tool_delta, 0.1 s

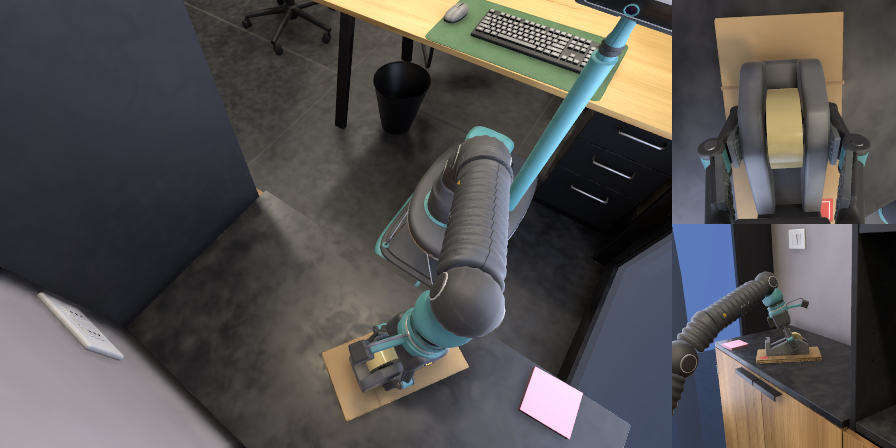R 51 627 108, -34 93 -11, -35 -2 94, 58. Camera 669, -4 86 50, 100 4 0

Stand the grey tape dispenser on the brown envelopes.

R500501500500500500519
